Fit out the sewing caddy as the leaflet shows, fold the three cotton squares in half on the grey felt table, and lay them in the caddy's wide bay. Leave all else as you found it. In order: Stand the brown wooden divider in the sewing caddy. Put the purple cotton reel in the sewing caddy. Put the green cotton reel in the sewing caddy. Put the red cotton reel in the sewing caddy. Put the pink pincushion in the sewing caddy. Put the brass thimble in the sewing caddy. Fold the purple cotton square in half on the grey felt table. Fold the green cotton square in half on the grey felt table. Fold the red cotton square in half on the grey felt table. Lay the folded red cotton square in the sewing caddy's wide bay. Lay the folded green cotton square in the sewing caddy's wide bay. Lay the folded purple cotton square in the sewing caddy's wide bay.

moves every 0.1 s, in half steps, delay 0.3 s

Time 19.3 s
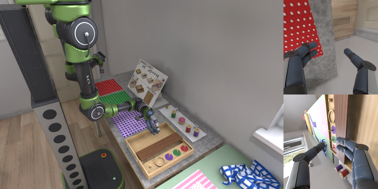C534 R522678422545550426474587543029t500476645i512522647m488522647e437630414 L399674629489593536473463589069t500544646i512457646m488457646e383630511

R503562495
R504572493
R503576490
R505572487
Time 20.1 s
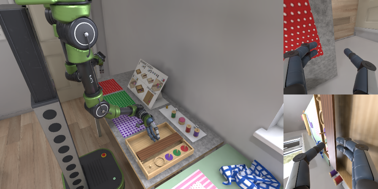C534 R523692420545550426474587542029t500476645i512522647m488522647e443630420 L399674629489593536473462589069t500544646i512457646m488457646e383630511

R511502479
hold
hold
R499498497
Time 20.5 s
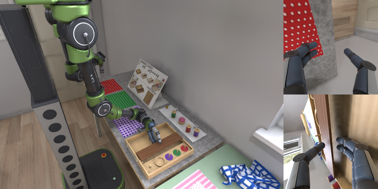C534 R526696416545550426474587543029t500476645i512522647m488522647e445630421 L399674629489593536473462589069t500544646i512457646m488457646e383630511

hold
hold
R499496497
Rt500503501i500495500m500495500
R499496497t500504501m500494500
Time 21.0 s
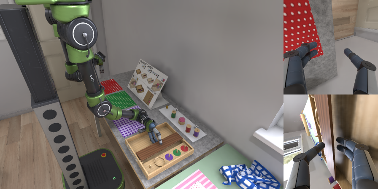C534 R527696415545550426474586543029t500476645i512522647m488522647e445630420 L399674629489593536473462589069t500544646i512457646m488457646e383630511

Rt500504500i500495500m500494500
R499498497t500506500i500494500m500494500
Rt500506500i500495500m500494500
Rt500505500i500494500m500494500
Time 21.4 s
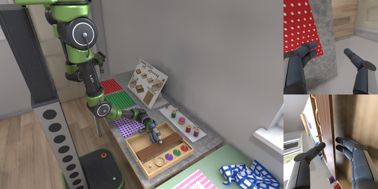C534 R527696415545550426474586543024t500478646i512519647m488519647e445630420 L399674629489593536473462589069t500544646i512457646m488457646e383630511

Rt500506500i500494500m500494500
Rt500506500i500494500m500494500
Rt500503500i500494500m500494500
Rt500502499i500498499m500497499
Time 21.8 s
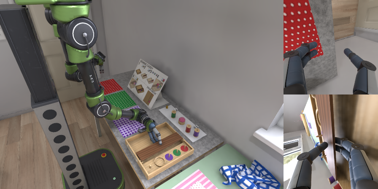C534 R527696415545550426474586543011t500485646i512514647m488513647e444630420 L399674629489593536473462589069t500544646i512457646m488457646e383630511

Rt500510495i500493496m500492496
Rt500518491i500488494m500487493
R501498498t500522488i500484492m500483491
R502486496
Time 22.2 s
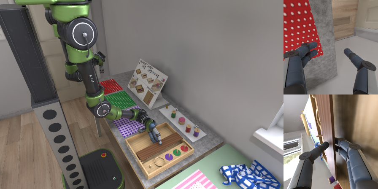C534 R527696415545550426474587543005t500487646i512510648m488509648e444630420 L399674629489593536473462589069t500544646i512457646m488457646e383630511

R504472493t500520490
R504458488504500502500t500519491
R505452487507500504500
R506454485518500509500
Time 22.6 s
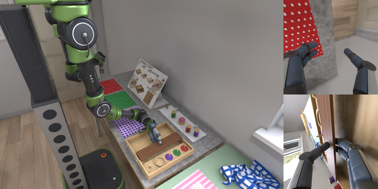C534 R527695415545550426474587543001t500490644i512508646m488508647e444630420 L399674629489593536473462589069t500544646i512457646m488457646e383630511

R507456483526500516500
R509462482535500520500
R509466482538500522500
R508470484540500523500
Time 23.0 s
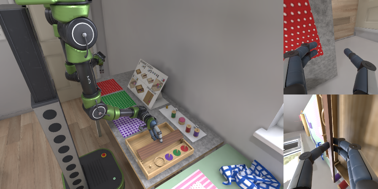C534 R528689413544554428472584546000t500490644i512508646m488507646e439630416 L399674629489593536473462589069t500544646i512457646m488457646e383630511

R508472484539500525500
R507476483539500525500
R507480481540500523500
R506486480540500523500
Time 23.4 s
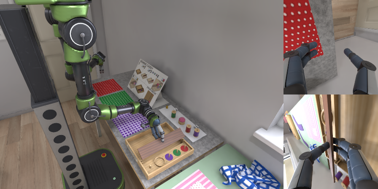C534 R529684411536572441463569562000t500490644i512508646m488507646e433630411 L399674628489593536473462589069t500544646i512457646m488457646e383630511

R507488479540500523500
R507492479540500523500
R508494477540500523500
R506496476540502523500
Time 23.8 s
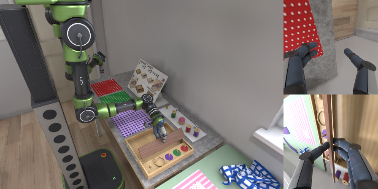C534 R530681408525588459455548575000t500490644i512508646m488507646e430630411 L399674629489593536473462589069t500544646i512457646m488457646e383630511

R506498476540502523500
R505498478538502522500
R506496480533500519500
R503496486523500512500
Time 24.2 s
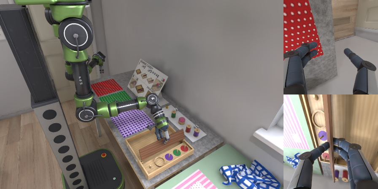C534 R531681406512597479450524583000t500490644i512508646m488507646e431630413 L399674629489593536473462589069t500544646i512457646m488457646e383630511

hold
hold
hold
hold
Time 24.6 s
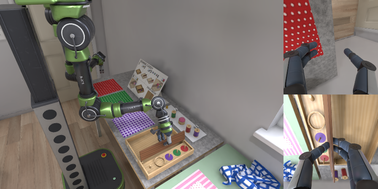C534 R532681403502600498449502586000t500490644i512508646m488507646e436630415 L399674628489593536473462589069t500544646i512457646m488457646e383630511

hold
hold
R498502499
hold
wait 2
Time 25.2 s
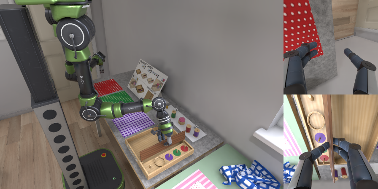C534 R532681403501600500450500586000t500490644i512508646m488507646e436630415 L399674628489593536473462589069t500544646i512457646m488457646e383630511

hold
R500504500510498507500
R504510502519496515500
R506514501527496521500
R506514501527496521500
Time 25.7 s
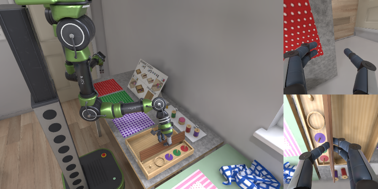C534 R532681403501600500450500586000t500490644i512508646m488507646e436630415 L399674628489593536473462589069t500544646i512457646m488457646e383630511

R504510500521498516500
hold
hold
hold
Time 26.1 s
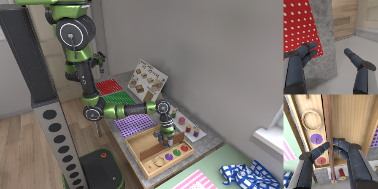C534 R532683403492599512449486585000t500490644i512508646m488507646e442630415 L399674628489593536473462589069t500544646i512457646m488457646e383630511

hold
R498498499
R498502499
R498512499
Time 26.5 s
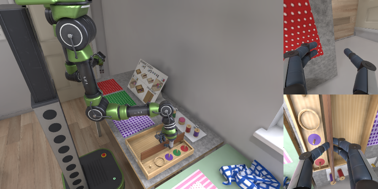C534 R533684404488598517449479583000t500490644i512508646m488507646e444630414 L399674628489593536473462589069t500544646i512457646m488457646e383630511

R496520498499498497500
R496528498
R496532498
R498534499500500500500
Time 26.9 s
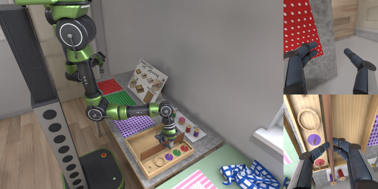C534 R533685404488598517449479583000t500490644i512508646m488507646e444630414 L399674628489593536473462589069t500544646i512457646m488457646e383630511

R498534499
R496534498
R495528497
hold
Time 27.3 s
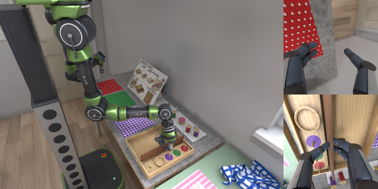C534 R533690404489598517448480583000t500490644i512508646m488507646e444630414 L399674629489593536473462589069t500544646i512457646m488457646e383630511

hold
hold
hold
Rt500514494i500488495m500488495
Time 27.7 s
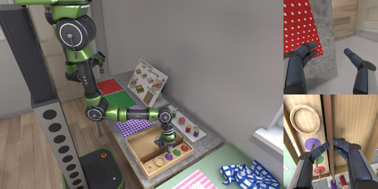C534 R532694404488598517448480583000t500490644i512508646m488507646e444630414 L399674628489593536473462589069t500544646i512457646m488457646e383630511

Rt500505498i500496498m500496498
Rt500499500i500501500m500501500
Rt500498500i500502500m500502500
Rt500497500i500503500m500503500
Rt500496500i500504500m500504500
Rt500492500i500508500m500509500
Rt500494500
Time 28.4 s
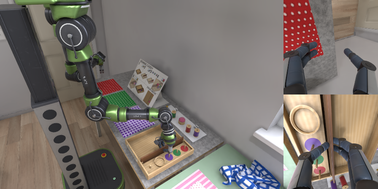C534 R532694404488598517448480583005t500488645i512510646m488509646e444630414 L399674628489593536473462589069t500544646i512457646m488457646e383630511

hold
hold
R498496499t500499501
R498478499i500501500
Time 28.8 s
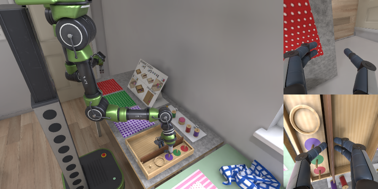C534 R532694404488598517448480583019t500481645i512517646m488517646e444630414 L399674628489593536473462589069t500544646i512457646m488457646e383630511

R498458499496500498500
R497440501488502492500
R501434503479502484500t500496500i500504500m500504500
R516438513474494480500t500491500i500509500m500509500
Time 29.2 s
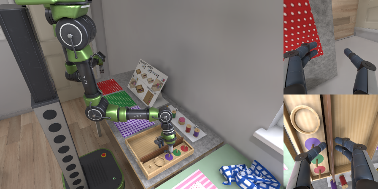C534 R532693404488598517448480583022t500480646i512519646m488519646e444630414 L399674628489593536473462589069t500544646i512457646m488457646e383630511

R533448524476484481500
R555460538484472487500
R572472544490462493500
R581480549497456496500
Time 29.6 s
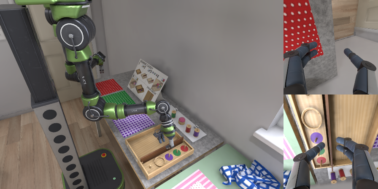C534 R534683404496600506446493584033t500474646i512524647m488524646e441630415 L399674628489593536473462589069t500544646i512457646m488457646e383630511

R584486550498454499500
R584488550501452498500
R586490551501452498500
R588492552501452498500
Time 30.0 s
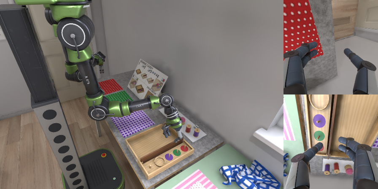C534 R545678411500600500430500572040t500471646i512528647m488528646e446630416 L399674629489593536473462589069t500544646i512457646m488457646e383630511

R590496556501452498500
R592498557501452498500
R595502556501454498500
R595504556501454498500
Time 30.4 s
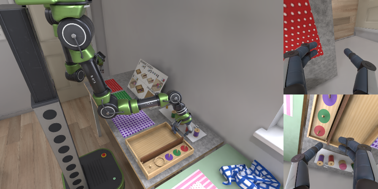C534 R559677420500600500414500551040t500471646i512528647m488528646e457628417 L399674628489593536473462589069t500544646i512457646m488457646e383630511

R597508557501454498500
R594512558501454498500
R590516556501456498500
R572524544501464498500
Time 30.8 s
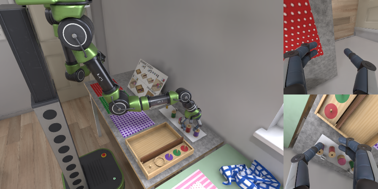C534 R575678429500600500404500527040t500471646i512528647m488528646e471624420 L399674628489593536473462589069t500544646i512457646m488457646e383630511

R550528530501474498500
R526522516
hold
hold
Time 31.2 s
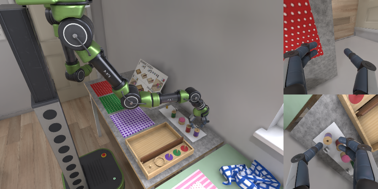C534 R589681437500600499400500504040t500471646i512528647m488528646e485617423 L399674628489593536473462589069t500544646i512457646m488457646e383630511

hold
hold
hold
R498516499502496501500
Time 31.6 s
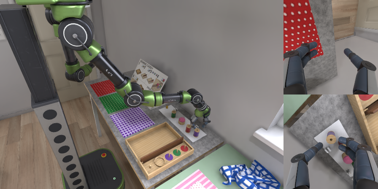C534 R591683439500600500400500500040t500471646i512528647m488528646e489615424 L399674628489593536473462589069t500544646i512457646m488457646e383630511

R498534499502494501500
R498546499
R500550500500496500500
R498546499
R498542499
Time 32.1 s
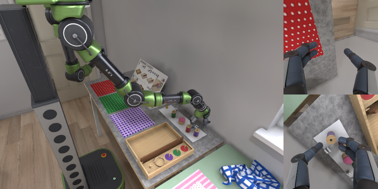C534 R591686439500600500400500499040t500471646i512528647m488528646e489615424 L399674628489593536473462589069t500544646i512457646m488457646e383630511

hold
R498512499
hold
Rt500505500i500496500m500496500
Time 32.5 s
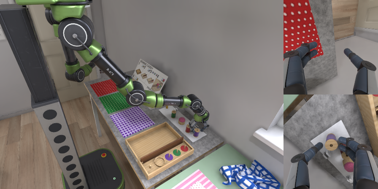C534 R591694439499600500400499497040t500471646i512528647m488528646e492613424 L399674628489593536473462589069t500544646i512457646m488457646e383630511

Rt500506500i500495500m500495500
Rt500506500i500495500
Rt500505500i500495500m500495500
Rt500501500i500498500m500499500
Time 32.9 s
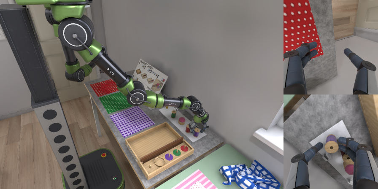C534 R591695439500600500400500497038t500472646i512527647m488527646e493612424 L399674628489593536473462589069t500544646i512457646m488457646e383630511

Rt500506498i500496499m500496499
Rt500512496i500492498m500492498
Rt500509497i500494498m500493498
R498496499t500508497i500493498m500492498
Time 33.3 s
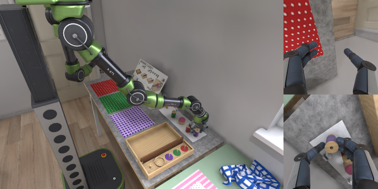C534 R591695439500600500400500497027t500478646i512522647m488522647e492612424 L399674628489593536473462589069t500544646i512457646m488457646e383630511

R498480499
R498458499
R498436499
R498420499
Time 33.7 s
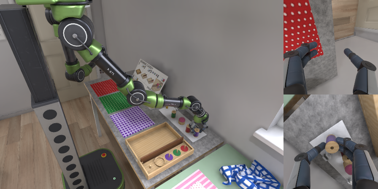C534 R591695439500600500400500497024t500480645i512521646m488522646e492612424 L399674628489593536473462589069t500544646i512457646m488457646e383630511

R496420498
R498428499
R498450499t500510497i500491497m500490497
hold
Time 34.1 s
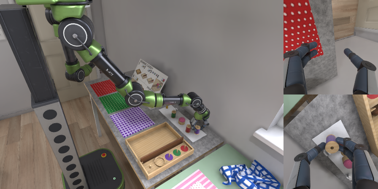C534 R591687439500600500400500497024t500480645i512521646m488522646e490614424 L399674628489593536473462589069t500544646i512457646m488457646e383630511

Rt500511497m500489497
Rt500511496i500491497
hold
hold
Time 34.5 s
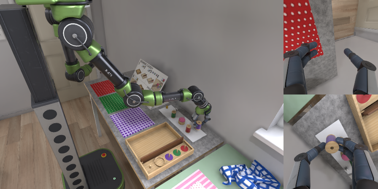C534 R591678439500600500400500497024t500480645i512521646m488521646e488615423 L399674628489593536473462589069t500544646i512457646m488457646e383630511

hold
hold
R498496499
hold
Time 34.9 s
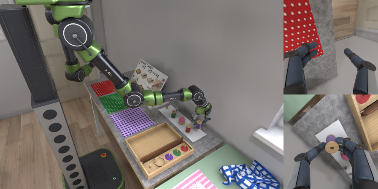C534 R591678439500600500400500497024t500480645i512521646m488521646e489615423 L399674628489593536473462589069t500544646i512457646m488457646e383630511

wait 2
R486480493500502500500
R477462484500506500500
R482452477500518500500
R497452476500532500500
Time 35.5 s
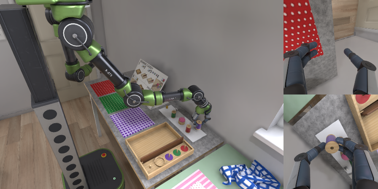C534 R591678439500600500400500497024t500480645i512521646m488521646e489615423 L399674628489593536473462589069t500544646i512457646m488457646e383630511

R499462472500544500500
R492470467500548500500
R471480456500550500500
R453486444499550502500
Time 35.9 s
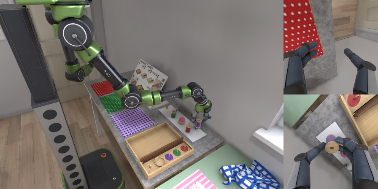C534 R589671435500600500400500508024t500480645i512521646m488521646e486617423 L399674628489593536473462589069t500544646i512457646m488457646e383630511

R429490432499550502500
R415494424500550500500
R400498419500550500500
R389502413499550502500
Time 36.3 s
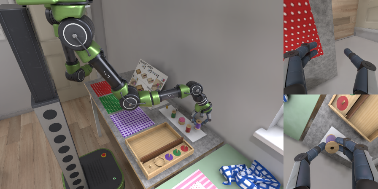C534 R585668428500600501406500535024t500480645i512521646m488521646e484618422 L400674628489593536473462589069t500544646i512457646m488457646e383630511

R380504411499552502500
R374506408499552502500
R373508407499552502500
R373512410499550502500
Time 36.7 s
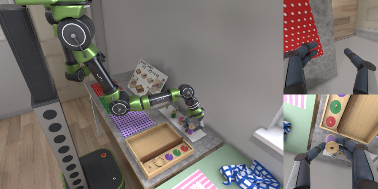C534 R569668415500600501419500559024t500480645i512521646m488521646e472624418 L399674628489593536473462589069t500544646i512457646m488457646e383630511

R386522420499542502500
R407534436499534502500
R439548457499522502500
R467554476
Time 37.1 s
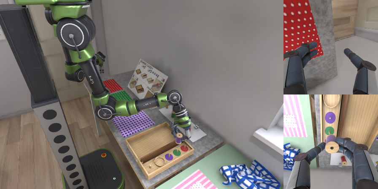C534 R549669401500600501439499579024t500480645i512521646m488521646e456629415 L399674628489593536473462589069t500544646i512457646m488457646e383630511

R487542491
Rt500510497m500489496
hold
hold
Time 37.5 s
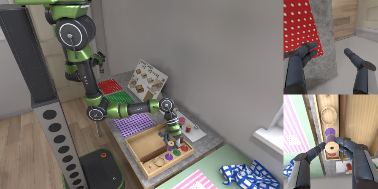C534 R540676394500600501449499586024t500480645i512521646m488521646e446630414 L399674628489593536473462589069t500544646i512457646m488457646e383630511

hold
R496510495503500499500
R495520493
R496532491504500500500
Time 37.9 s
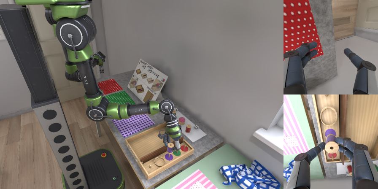C534 R540678394500600501450499586024t500480645i512520646m488521646e445630414 L399674628489593536473462589069t500544646i512457646m488457646e383630511

R498536495503500499500
R497540496
R498538499
R498538499
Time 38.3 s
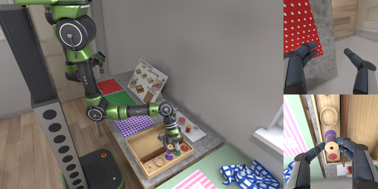C534 R539682394500600502450498586024t500480645i512520646m488521646e445630414 L399674628489593536473462589069t500544646i512457646m488457646e383630511

R498532499
R498522499
hold
hold
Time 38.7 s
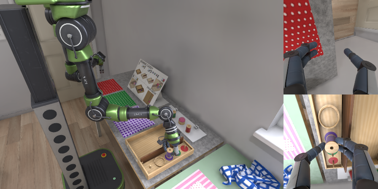C534 R539688393500600503450498586024t500480645i512520646m488521646e444630414 L399674628489593536473462589069t500544646i512457646m488457646e383630511

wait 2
Rt500505499i500496499m500495499
Rt500501500i500499500m500499500
Rt500499500i500502500m500501500
Rt500497500i500503500m500503500
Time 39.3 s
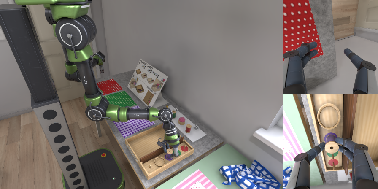C534 R539690393500600502450498586024t500480645i512520646m488521646e444630414 L399674628489593536473462589069t500544646i512457646m488457646e383630511

Rt500496500i500504500m500504500
R498500499t500493500i500506500m500506500
Rt500494500
hold
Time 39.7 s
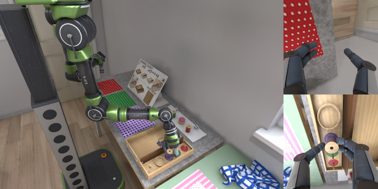C534 R539690393500600502450498586029t500477645i512523646m488523646e444630414 L399674628489593536473462589069t500544646i512457646m488457646e383630511

Rt500498500i500502500
hold
R498488499
R498466499
R502446514498496499500t500499500i500502500m500501500
